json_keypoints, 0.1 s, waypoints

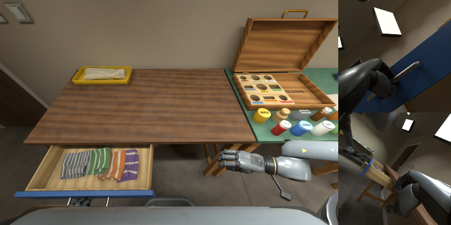R 284 -237 846, 16 53 -83, 23 80 56, 34, tips 17 21 124, 26 72 124, 6 72 124, -15 72 121. L 163 341 760, 92 1 -40, -40 -2 -92, 0, tips 16 -41 122, 24 -48 122, 6 -48 122, -13 -54 119. Base. Head 0 52. Camera 122 1 1415, 62 0 -79, 0 -100 0
{"right": {"points": [264.4, -300.9, 945.9, 277.8, -258.6, 831.2, 290.5, -215.4, 861.4], "thumb": [17.0, 21.2, 123.5], "index": [25.8, 71.6, 124.3], "middle": [5.6, 72.4, 124.3], "ring": [-14.9, 72.4, 120.8]}, "left": {"points": [53.4, 338.8, 807.8, 159.2, 340.4, 750.4, 167.3, 340.7, 768.7], "thumb": [15.5, -40.8, 121.9], "index": [23.7, -48.5, 121.8], "middle": [5.6, -48.5, 122.3], "ring": [-13.2, -53.7, 119.3]}, "base": [0.0, 0.0, 0.000], "head": [0.002, 0.907]}

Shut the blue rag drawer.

{"right": {"points": [266.9, -301.0, 945.2, 279.6, -258.9, 830.2, 292.2, -215.4, 860.4], "thumb": [17.3, 21.6, 123.6], "index": [25.9, 71.6, 124.3], "ring": [-15.3, 72.4, 120.8]}, "left": {"points": [90.8, 338.8, 811.9, 196.5, 340.1, 754.3, 204.6, 340.3, 772.5], "thumb": [20.2, -63.5, 111.6], "index": [23.2, -40.2, 117.9], "middle": [5.6, -45.9, 120.7], "ring": [-13.6, -54.2, 119.5]}, "head": [0.004, 0.906]}
